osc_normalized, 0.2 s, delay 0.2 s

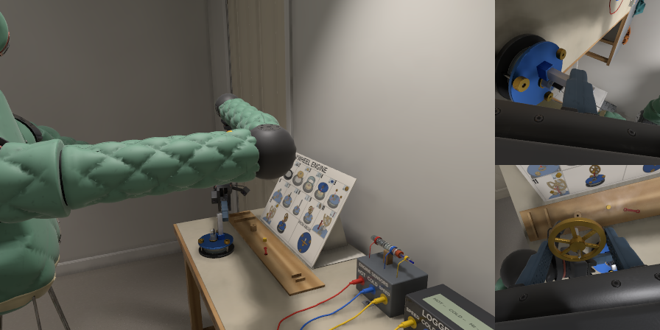R 773 229 271, 24 0 -97, -6 -100 -1, 71. L 671 183 108, -28 -84 -46, -15 -44 89, 0. Base. Camera 278 -965 615, 37 89 -26, 92 -40 -5

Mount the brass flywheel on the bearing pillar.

[-0.273, -0.069, 0.035, -0.006, -0.214, 0.002, -0.11, 0.000, 0.000, 0.000, 0.000, 0.000, 0.000, 1.00, 0.000, 0.000, 0.000]
